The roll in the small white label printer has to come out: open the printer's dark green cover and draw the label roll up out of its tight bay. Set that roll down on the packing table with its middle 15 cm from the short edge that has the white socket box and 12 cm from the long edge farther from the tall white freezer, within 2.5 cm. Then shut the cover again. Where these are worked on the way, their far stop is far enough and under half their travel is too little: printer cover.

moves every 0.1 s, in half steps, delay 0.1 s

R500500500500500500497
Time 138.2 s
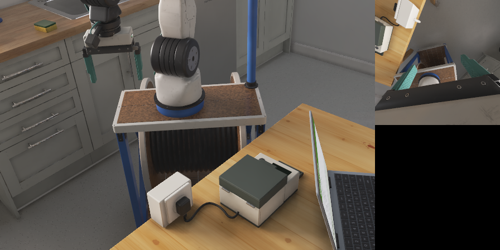C536 R444620478500600500400500500110

R512506497500502500500
R532516492503508499491
R556526488503514499500
R574536481503516499495
R584540479503518497500
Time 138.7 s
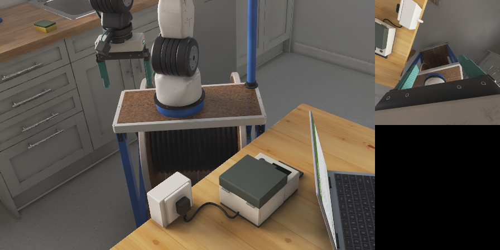C536 R453625476500600502400500508096

R589542478504520495494
R589542477503522497500
R589544477503522497494
R589544477503520497500
R591542477503520497495
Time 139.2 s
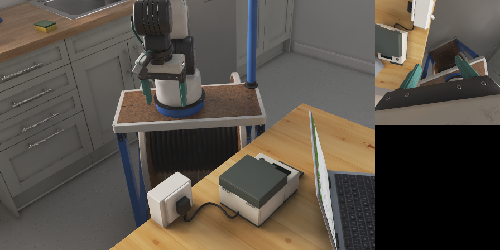C536 R477637470502600505404501527084

R591542477504522495500
R591544477504522495494
R589544477503520497500
R589542477503520497496
R590542475504522495500
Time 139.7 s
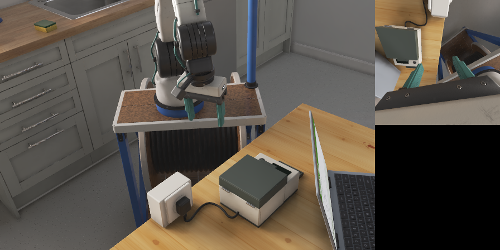C536 R502649464505599509411501545069

R592544476504522495500
R591544477503520497500
R590542475503520497500
R588542476503520497500
R582540478503520497500
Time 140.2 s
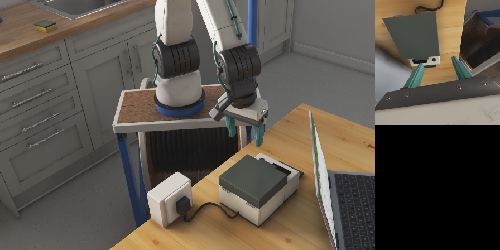C536 R527661457509599511422500562069

R565532481503516497500
R546522486502512496500
R526510492
R512504497
hold
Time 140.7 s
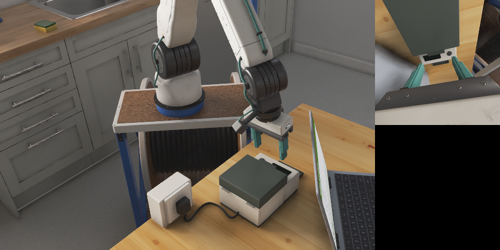C536 R540667454512599512429500570069

hold
R498502499
R500514500500502500500
R502528501
R503536499
R501536498
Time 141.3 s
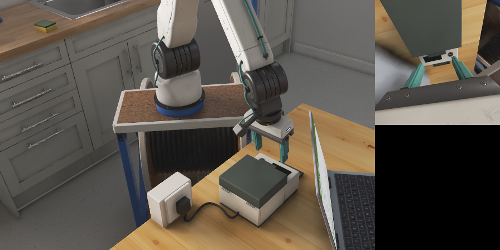C536 R541670454512598512430500571069

R498530499
R498522499
R500512500
hold
hold
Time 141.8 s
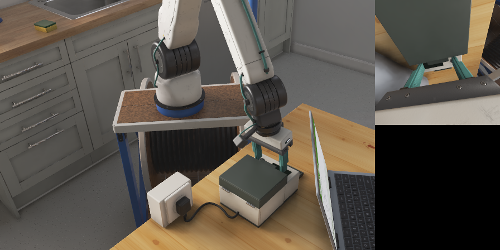C536 R541678453512598512430500571069

R500500500500500500493
hold
R500500500500500500493
hold
R499498502500500500493
hold
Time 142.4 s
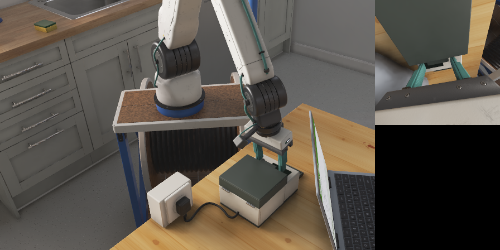C536 R541678453512598512430500571062

R500500500500500500493
R500500500500500500493
R500500500
R501500498500500500493
hold
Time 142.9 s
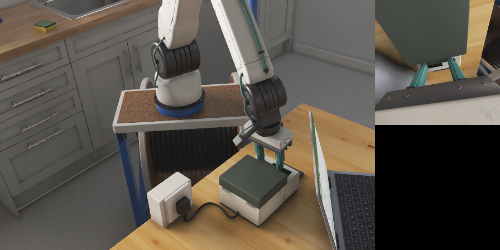C536 R541678454512598512430500571050

R501500498500500500493
R501498498
R500488496501500498500
R498476495
R493460490502500496500
R489450484504500495500
R480442476504500495500
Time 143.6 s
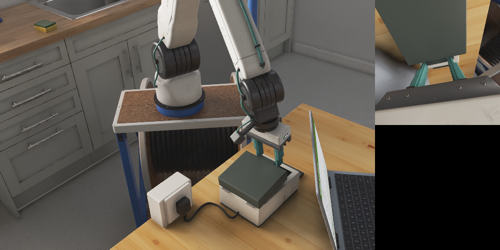C536 R539671452515598514430500571050

R474440471505500494500
R468442464505500494500
R463448459504500495500
R459456455504500495500
R456464452505500494500
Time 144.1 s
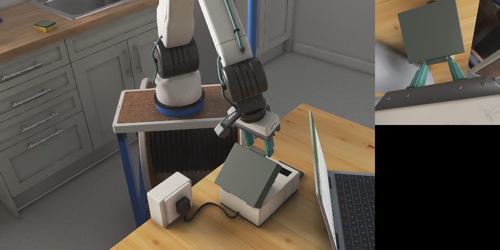C536 R531656444520596520429500571050

R452472450505500494500
R451480447504500495500
R449490447504500495500
R449498447504500495500
R452508450504502495500
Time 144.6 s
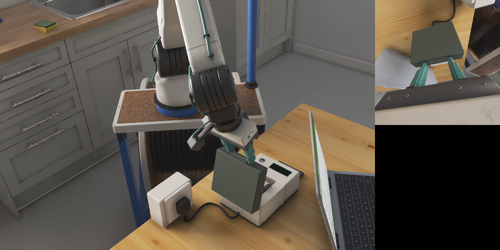C536 R517651430526593526429500571050

R457514454504500495500
R463518461503500497500
R472518470503502497500
R482514481
R490510489500500500518
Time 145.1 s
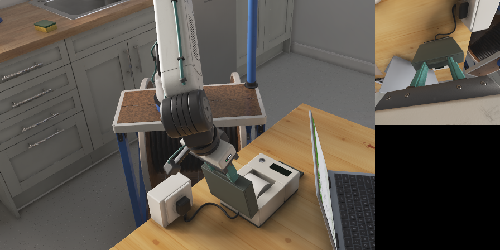C536 R507655420530591530429500571050

R494506493
hold
hold
hold
hold
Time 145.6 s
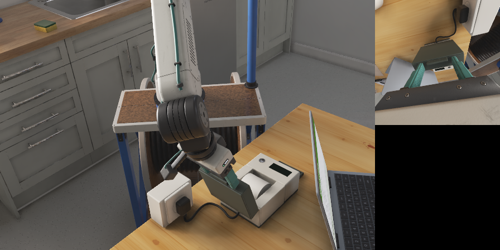C536 R506656419530591530429500571068

hold
hold
R513488515497500501503
R528480530493500506504
R544490544487500514500
R551512552482500520503
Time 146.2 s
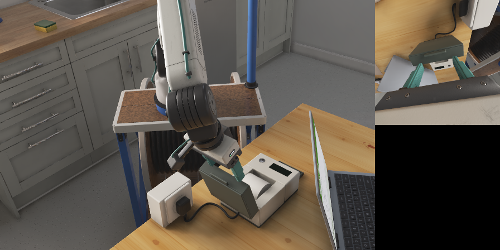C536 R511653423527593526429500571072

R554536555477500522500
R550556551477500522505
R544566544478500521500
R536566536480500520500
R525552527485500513500
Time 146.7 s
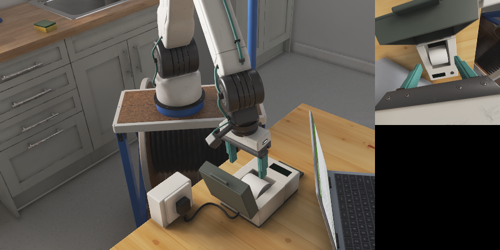C536 R524666437506600506429500571080

R514534517491500509500
R507516510496500505500
R503506503497500501503
R500500500
hold
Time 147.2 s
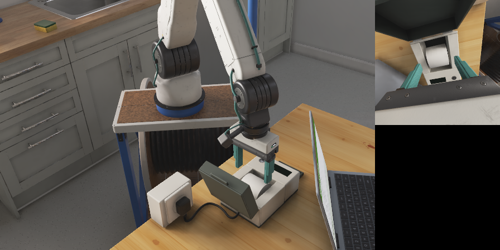C536 R527673440500600500429500571080

hold
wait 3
R503514503
R507526508
R507532508
R505532504
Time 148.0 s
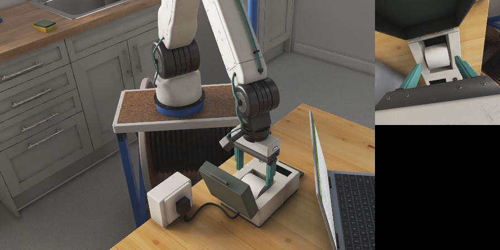C536 R528677441500600500429500571083

R501530503
R500522500
hold
R500502500
R500500500500500500460
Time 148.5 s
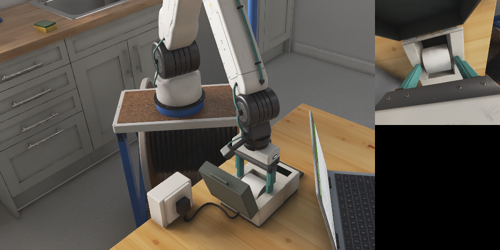C536 R529683441500600500429500571083

R500500500500500500460
R500498500500500500460
hold
R500500500500500500460
R500500500500500500490
R500496500500500500490
R500482500500500500490
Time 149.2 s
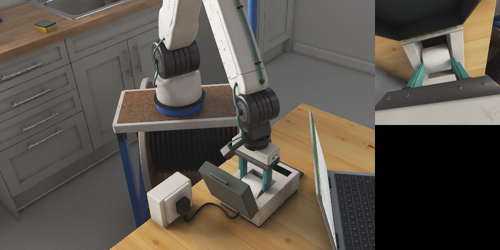C536 R529683441500600500429500571062

R500462500
R500440500
R500422500
R500428500
R500446500
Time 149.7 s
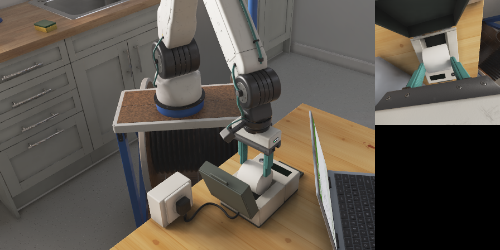C536 R528668441500600500429500571062

R500472500
hold
hold
hold
R511496520
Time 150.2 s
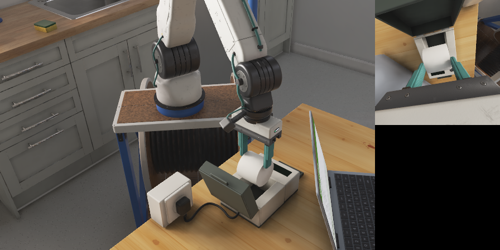C536 R529663441500600500429500571062

R522490543
R533486563
R540486577
R545484586
R546484589
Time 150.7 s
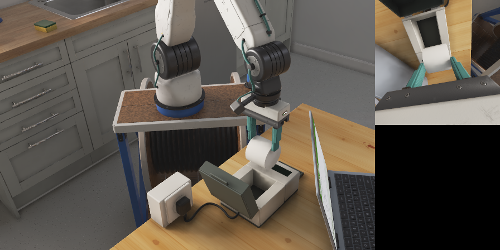C536 R537661457500600500429500571062

R548488588
R551492586
R557496583
R561502578
R566510573
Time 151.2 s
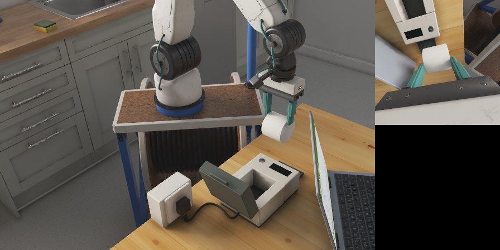C536 R551659480500600500429500571062

R570518569
R574524564
R576528560
R579528558
R580530556
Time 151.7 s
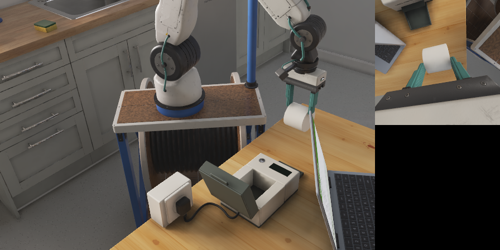C536 R571665498500600500429500571062

R578532555
R577532554
R574536551
R564540542
R539546526
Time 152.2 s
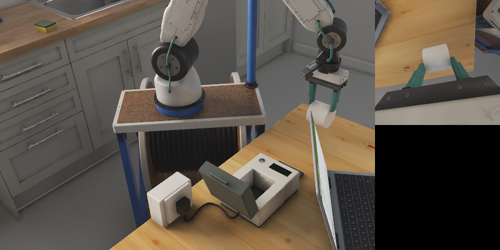C536 R592674513500600500429500571062

R516546509
R502538501
R500528500500500500520
R500514500
hold
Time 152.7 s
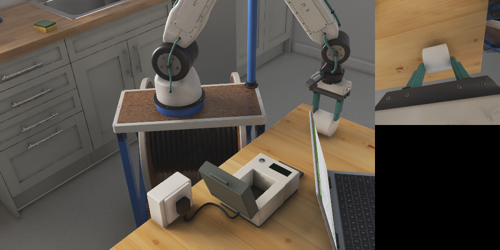C536 R595685515500600500429500571062

R500500500
hold
hold
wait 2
R498474499
R494450495
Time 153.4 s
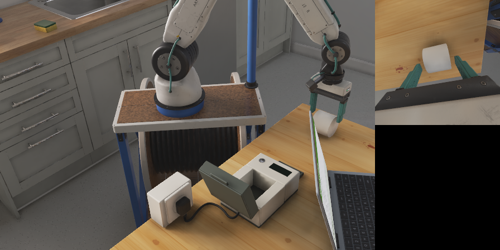C536 R595685515500600500429500571082

R469444482
R444450464
R426454454
R417462450
R414464448
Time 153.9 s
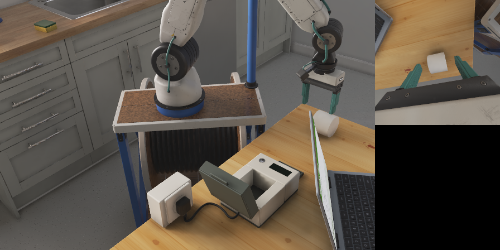C536 R584671508500600500429500571082

R415464446
R415464444
R417464441
R419466437
R421470432
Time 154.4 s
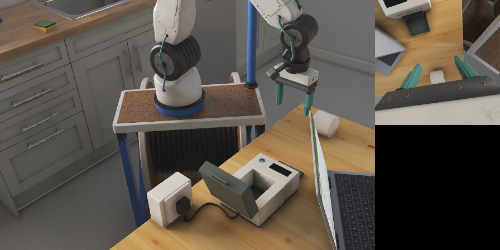C536 R561661493500600500429500571082

R427474423
R434478418
R438482413
R442484408
R446486406
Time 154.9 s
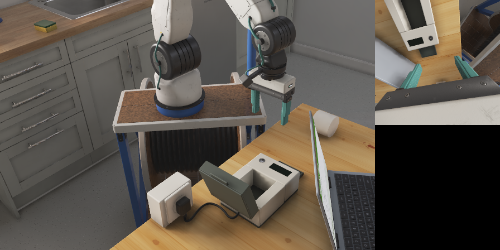C536 R541654472500600500429500571082

R449488405
R449490403
R450490405
R451490408
R455490414
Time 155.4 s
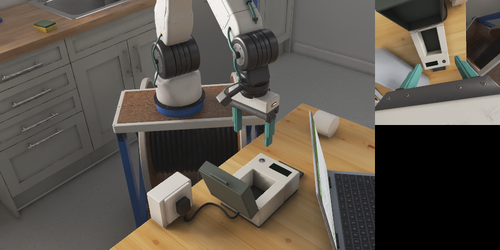C536 R526651447500600501429500571082

R468492435
R479494458
R489498480
R495500491
hold
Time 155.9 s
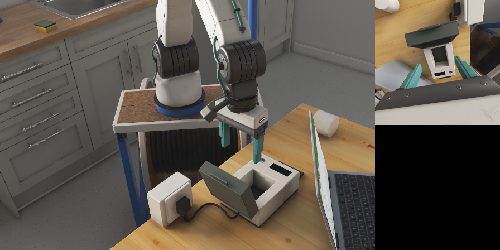C536 R518649431500600500429500571082

hold
hold
R479502479
R456504456
R441508441
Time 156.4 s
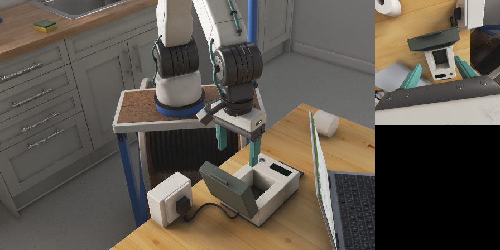C536 R515649428500600500429500571082

R435510434
R445522442
R461536460
R480544480
R500542500
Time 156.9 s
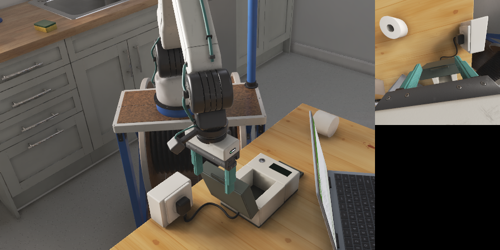C536 R501656414500600500429500571082

R523516521
R541488540
R551476553
R555482558
R559490559
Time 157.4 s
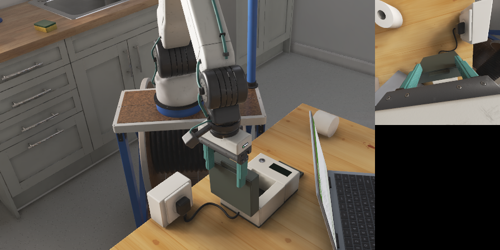C536 R510656423500600500429500571082

R563502561
R561518560
R555530558
R550544551
R544552544
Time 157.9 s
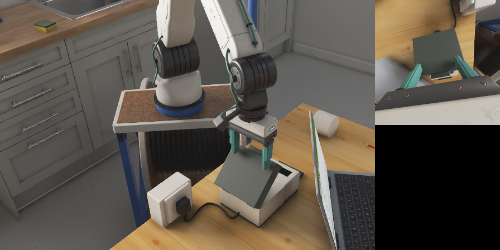C536 R526660439499600500429500571082

R533556534
R523552526
R515544515
R509534509
R505524504
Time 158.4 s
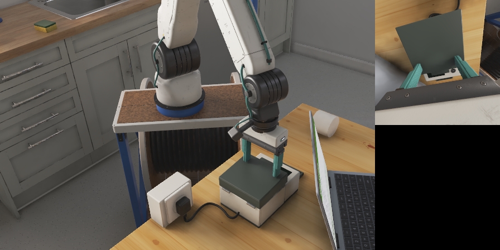C536 R533674446500600500429500571082

R501524503
hold
hold
R500502500
R502480501500500500510
R503450503
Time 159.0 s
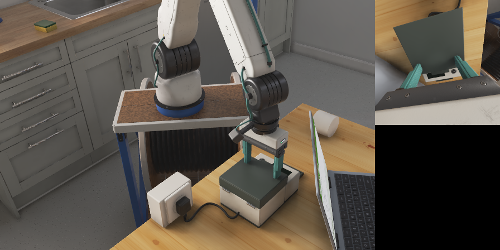C536 R534675446500600500429500571082

R504430506500500500523
R507426508
R507434508500500500505
R506452507
R505468504
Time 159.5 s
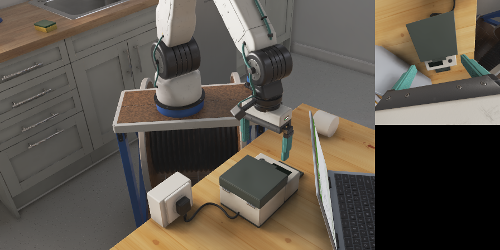C536 R535658448500600500429500571110

R502484501
R500496500
hold
hold
hold
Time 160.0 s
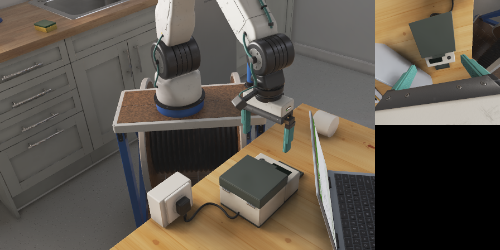C536 R536654449500600500429500571110

hold
hold
hold
hold
hold
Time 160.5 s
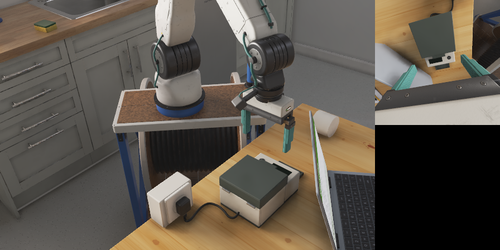C536 R536654449500600500429500571110

done
